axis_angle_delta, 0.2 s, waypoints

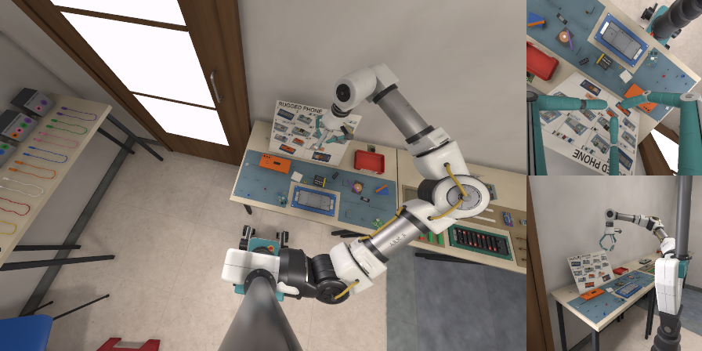R 545 -175 301, 0 0 -100, 0 100 0, 26, tips 0 -19 167, 17 9 167, -17 9 167. Base. Camera 123 4 949, 35 6 -93, 15 -99 0

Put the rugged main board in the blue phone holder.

position: -0.1 -0.1 0.0; rotation: 1.00 -0.04 0.08 0.2; gripper: 2.6; thumb: 0.0 0.0 0.0; index: 0.0 0.0 0.0; middle: 0.0 0.0 0.0
base: 0.5 4.4 0.0
